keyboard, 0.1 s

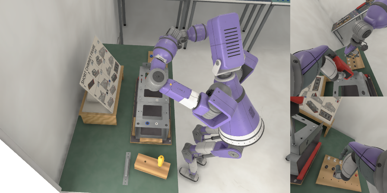R 171 1061 1221, -3 100 -6, -97 -1 26, 11, tips 18 29 106, 18 65 108, 6 43 74, -10 40 66. L 153 871 1075, -2 100 3, 28 4 -96, 35, tips 19 -21 124, 23 -72 125, 7 -70 125, -10 -43 55. Base. Camera 1211, 2 78 62, 100 -3 0

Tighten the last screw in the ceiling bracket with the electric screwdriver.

R> x1 L> x15 thumb -1 0 0
